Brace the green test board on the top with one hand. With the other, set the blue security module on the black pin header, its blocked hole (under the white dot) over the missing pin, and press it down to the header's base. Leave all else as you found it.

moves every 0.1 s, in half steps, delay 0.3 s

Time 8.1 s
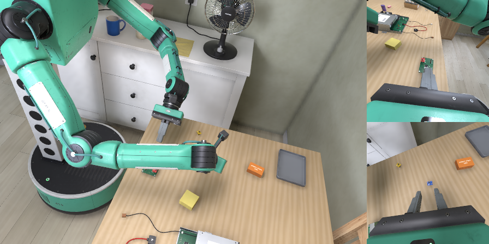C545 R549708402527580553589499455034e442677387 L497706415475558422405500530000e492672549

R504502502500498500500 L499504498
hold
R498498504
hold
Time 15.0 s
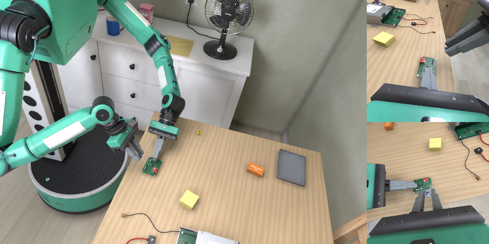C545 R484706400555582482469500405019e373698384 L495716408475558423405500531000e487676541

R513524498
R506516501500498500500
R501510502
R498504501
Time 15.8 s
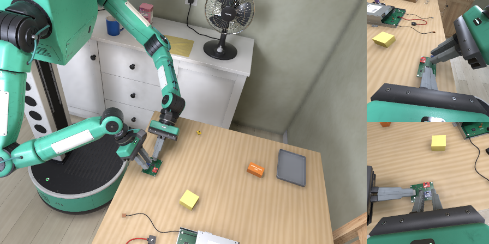C545 R490715399556581482470499405019e374700386 L495716408475558423405500531000e487676541

R500502503501502502500
R500506503502502503500
R498506501502500503500
R498504501
R498502501
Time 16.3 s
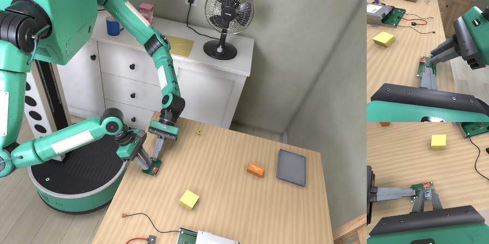C545 R490716399555582482469500405019e375700386 L495716408475558423405500531000e487676541

hold
R498500501
hold
hold
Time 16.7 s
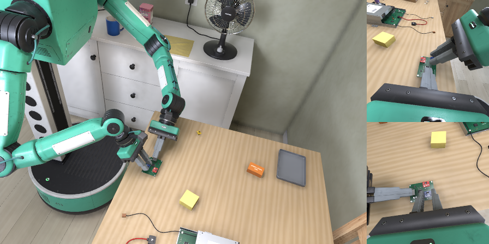C545 R490717399554582483469500405019e374700386 L495716408475558423405500531000e487676541

R498500501
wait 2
R501504502
R501510502
R500512500
R500516500
R500518500
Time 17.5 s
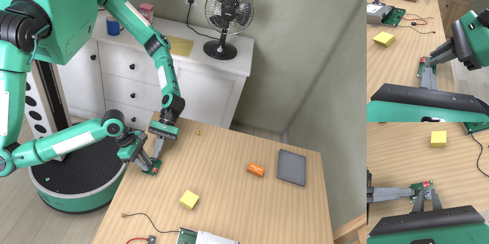C545 R490717399554582483469500405019e374700386 L495716408475558423405500531000e487676540

R501520502
R503518500
R503520500
hold
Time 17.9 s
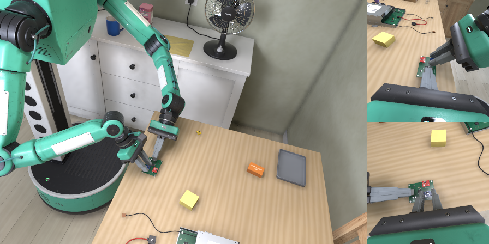C545 R490719399555582483469500405019e374700387 L494716408475558423405500531000e486676540

hold
R500512500
R500506500
R498502501
hold
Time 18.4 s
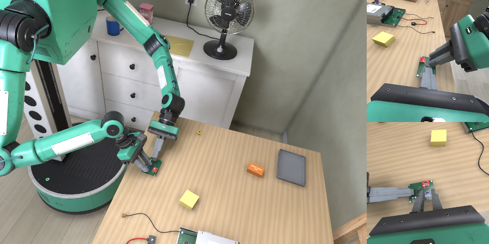C545 R490719399555582482469500405019e374700387 L494716408475558423405500531000e486676540

hold
R498500501
R498498501
hold
R498496501
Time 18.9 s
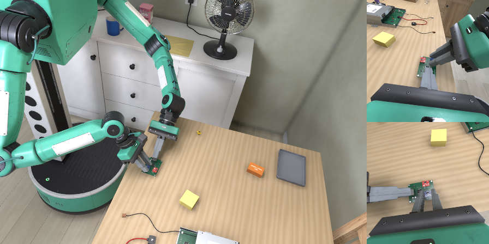C545 R490719399554582483470500405019e374700386 L495716408475558423405500531000e487676540

hold
hold
R498498501
R498498501500500500510
R498498501500500500508
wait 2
R500496503 L500502503
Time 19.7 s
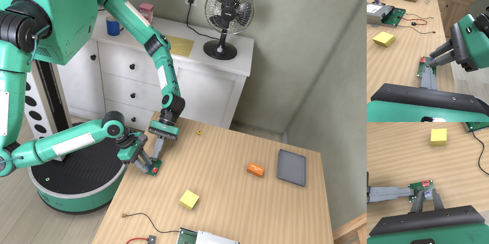C545 R490719399554583483469500405028e374700386 L495716408475558423405500531000e487676541

R493478505 L500490507
R487454506 L502474516
R474428511 L508454531
R464414515500500500533 L513446547500500500540e527476545
R464422515 L514446554500502500540e527476549
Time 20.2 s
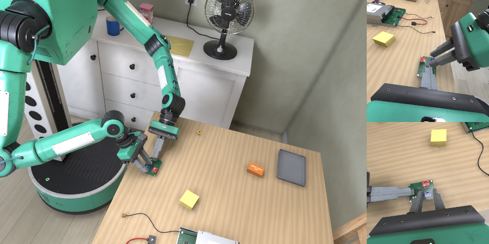C545 R489716399554583483469500405027e374699385 L495715409475559423405500531000e488675542

R472440512 L514450554500502500540e522480548
R485466506 L512456545498500501535
L509466533
L504482519
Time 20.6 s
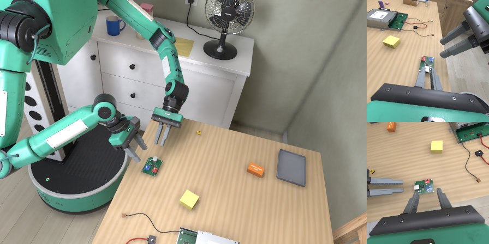C545 R482699402554582483469500405060e376697381 L498704419475559423405500531036e494670553

hold
hold
hold
hold
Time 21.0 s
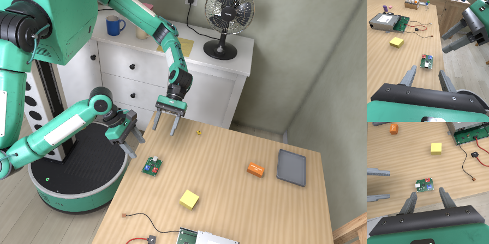C545 R481697402554583483469500405060e376697381 L500698424475558423405500531060e495669558

hold
hold
hold
hold
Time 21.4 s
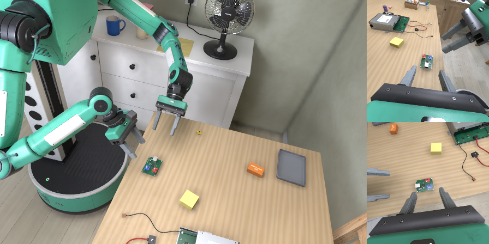C545 R481697402554583483469500405060e376697381 L500698424475558423405500531060e495669558

hold
hold
hold
hold
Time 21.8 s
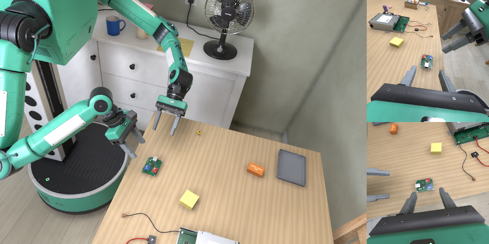C545 R481697402554583483469500405060e376697381 L500698424475558423405500531060e495669558

done
